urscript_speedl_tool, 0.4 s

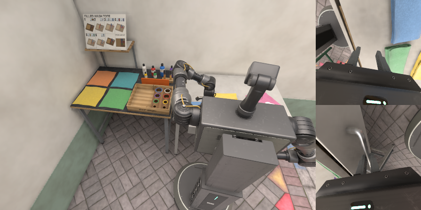R 545 1155 632, -16 74 65, -13 64 -76, 12. L 356 1001 806, 11 99 -7, 53 0 85, 46. Base. Camera 1855, -4 74 67, 100 6 0

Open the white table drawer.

speedl(in_tool([-0.021, 0.082, -0.066, 0.00, 0.00, 0.00]), a=5) # right
rq_move(255) # right
speedl(in_tool([0.000, 0.000, 0.000, 0.00, 0.00, 0.00]), a=5) # left
rq_move(149) # left
set_base([0.000, 0.000, 0.000])
